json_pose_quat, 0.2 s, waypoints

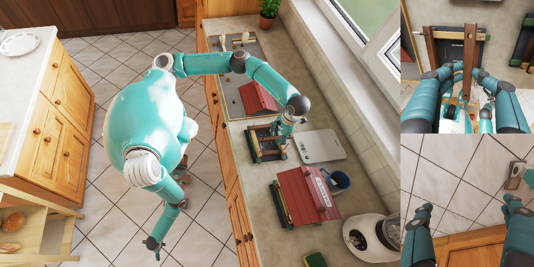R 2 -435 414, 1 0 -100, 0 100 0, 126, tips 0 -75 146, 12 74 147, -12 74 147. L 542 -6 1054, -1 5 -100, 21 -98 -5, 12, tips 0 16 145, 12 -14 146, -12 -14 146. Base. Camera 249 -484 1866, -4 50 -86, 100 8 0
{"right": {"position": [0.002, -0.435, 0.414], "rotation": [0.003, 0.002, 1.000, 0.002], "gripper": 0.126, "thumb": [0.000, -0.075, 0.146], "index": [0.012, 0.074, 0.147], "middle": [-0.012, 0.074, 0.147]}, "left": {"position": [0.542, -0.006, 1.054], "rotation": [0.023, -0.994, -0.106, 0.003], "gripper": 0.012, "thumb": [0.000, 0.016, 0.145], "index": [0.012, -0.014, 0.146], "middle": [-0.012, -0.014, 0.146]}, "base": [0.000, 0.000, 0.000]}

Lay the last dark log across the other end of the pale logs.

{"left": {"position": [0.544, -0.017, 1.051], "rotation": [0.047, -0.993, -0.108, 0.009], "gripper": 0.001, "thumb": [0.000, -0.009, 0.132], "index": [0.012, 0.006, 0.138], "middle": [-0.012, 0.004, 0.139]}}
